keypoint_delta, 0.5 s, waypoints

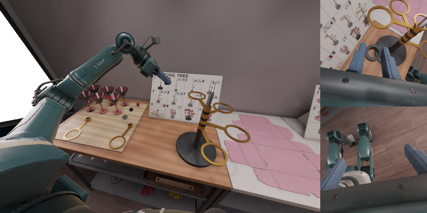R 305 191 -26, 0 100 0, 90 0 -43, 110. L 31 169 457, 74 67 11, 14 1 -99, 28. Base. Head 25 34. Camera 496, 0 56 83, 100 0 0

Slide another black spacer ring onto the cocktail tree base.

R500500500 L620437424487500462510500405 B500500500
